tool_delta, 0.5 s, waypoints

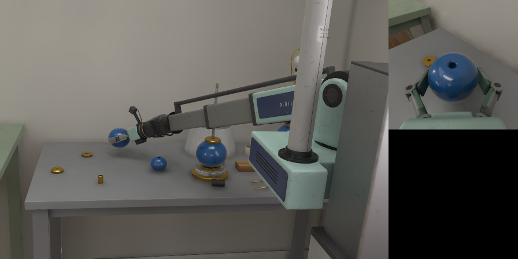R -276 618 1876, -79 43 44, 48 0 88, 91. Base. Camera 1412, 2 29 96, 100 -7 0

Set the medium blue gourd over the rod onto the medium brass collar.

R646480334508510496490 B500500500
